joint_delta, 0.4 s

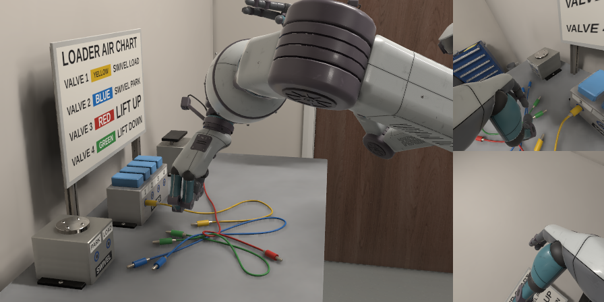R joints 72 57 3 140 30 -59 126, 653 -286 450, 71 70 13, 66 -71 24, 119, tips 21 -14 152, 30 130 154, 6 130 155. L joints 154 29 -118 106 -94 98 -27, 756 132 67, 13 -7 -99, -18 -98 4, 7, tips 24 -39 133, 26 -78 135, 9 -54 93. Torso joints 274. Camera 485 1062 488, 19 -94 -30, -98 -20 0

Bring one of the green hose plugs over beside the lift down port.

R499500501500500501500500 L497493486500495516469499t500500499i500500500m500500500
